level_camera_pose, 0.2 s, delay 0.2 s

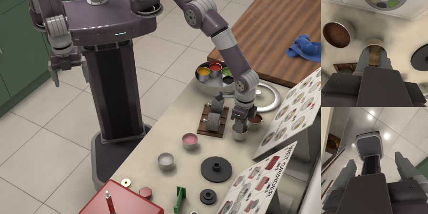R -357 814 1001, 0 100 0, -99 0 -17, 94. L 241 1014 929, 0 100 0, -52 0 -85, 27. Camera 1070, -4 69 72, 100 5 0
R411703500500600500401500483094 L560754482500600500448500415027

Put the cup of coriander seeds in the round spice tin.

L559735489500600500448500415029
